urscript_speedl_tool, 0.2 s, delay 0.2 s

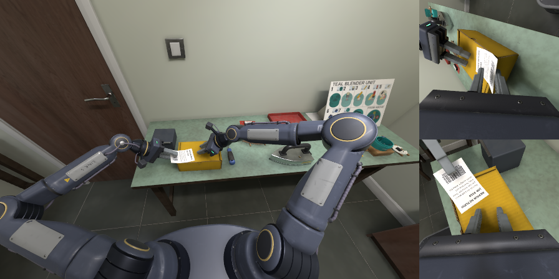R -43 551 441, -68 71 20, 28 0 96, 30. L -171 538 393, 74 64 21, -62 77 -17, 21. Base. Camera 645, 0 73 68, 100 0 0

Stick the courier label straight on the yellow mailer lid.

speedl(in_tool([0.000, 0.000, 0.000, 0.00, 0.00, 0.00]), a=5) # right
rq_move(186) # right
speedl(in_tool([0.002, 0.000, 0.000, 0.00, 0.00, 0.00]), a=5) # left
rq_move(225) # left
set_base([0.000, 0.000, 0.00])
